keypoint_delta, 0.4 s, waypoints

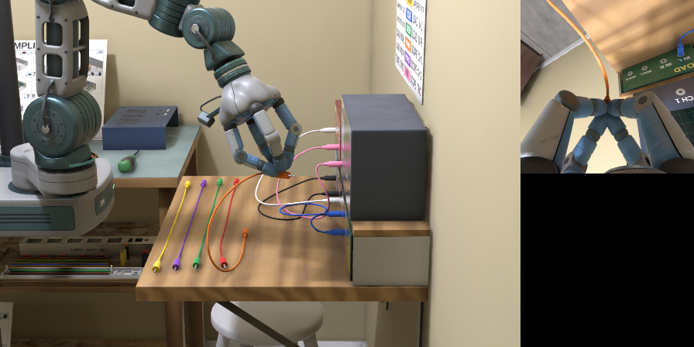R 27 402 1392, 45 84 -31, 89 -37 27, 3, tips 0 -14 154, 13 0 155, 0 8 152, -9 0 152. Base. Camera 604, 0 29 96, 100 2 0

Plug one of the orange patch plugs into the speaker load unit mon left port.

R525611508524503553508507564t500520487i469500476m500475479r526500480 B500500500
